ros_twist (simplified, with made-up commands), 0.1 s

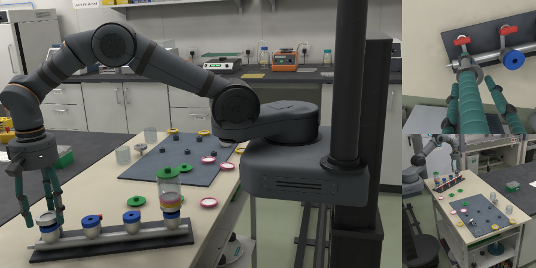R 610 269 104, 0 0 -100, -58 -82 0, 65. Base. Camera -25 944 564, 30 -90 -31, -95 -30 -6

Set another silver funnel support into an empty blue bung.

twist: {linear: {x: 0.002, y: 0.000, z: 0.027}, angular: {x: 0.00, y: 0.00, z: 0.00}}
gripper: {position: 0.065}
cmd_vel: {linear: {x: 0.000, y: 0.000}, angular: {z: 0.00}}
